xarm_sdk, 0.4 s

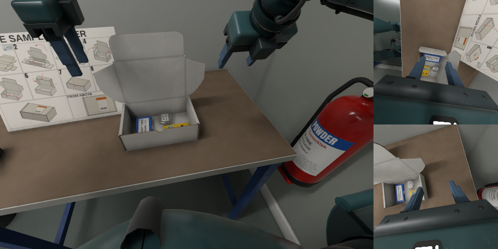R 455 -209 1047, 60 -1 -80, -1 -100 0, 64. L 494 151 1056, 7 0 -100, 100 -1 7, 50. Base. Head -11 45. Camera 109 -17 1205, 70 -14 -70, -20 -98 0
right.set_servo_cartesian([455.4, -209.0, 1047.4, 180.0, -36.6, -0.6])
right.set_gripper_position(497)
left.set_servo_cartesian([493.6, 151.4, 1056.4, 176.2, -0.2, 89.6])
left.set_gripper_position(385)
base.move(0.0, 0.0, 0.0)
head.move(-11.4, 44.7)

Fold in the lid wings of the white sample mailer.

right.set_servo_cartesian([455.3, -208.6, 1047.6, 180.0, -36.6, -0.6])
left.set_servo_cartesian([546.4, 77.6, 1106.7, 170.9, 0.0, 89.7])
base.move(0.1, 0.1, 0.0)
